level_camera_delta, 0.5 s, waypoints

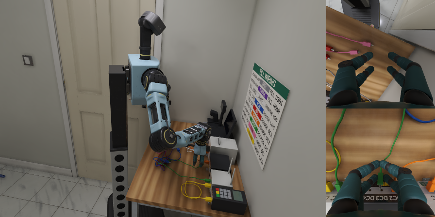R 243 747 918, 0 100 0, 17 0 99, 0, tips 19 -8 131, 19 5 131, -19 13 132, -19 -13 132. L 48 700 1414, 0 100 0, -22 0 98, 31, tips 18 23 131, 19 -24 131, -19 -23 131, -19 23 131. Base. Camera 798, 2 41 91, 100 -6 0

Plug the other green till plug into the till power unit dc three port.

R500500502t500502499i500495498m500494498r500507498 L500500500500500500499t500500499i500500500m500500501r500500500
